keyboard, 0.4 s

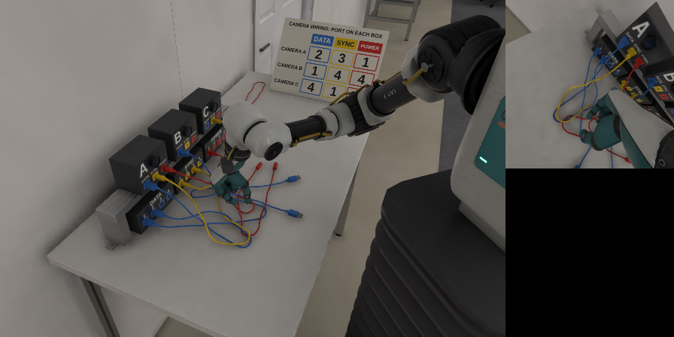R -27 619 665, 42 91 -5, -87 42 27, 12, tips 15 28 124, 15 65 126, 7 44 74, -10 40 66, -21 39 59. Base. Camera 722, 0 62 79, 100 -1 0

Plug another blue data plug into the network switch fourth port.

> d2 w3 x1 B -38 -42 0.3
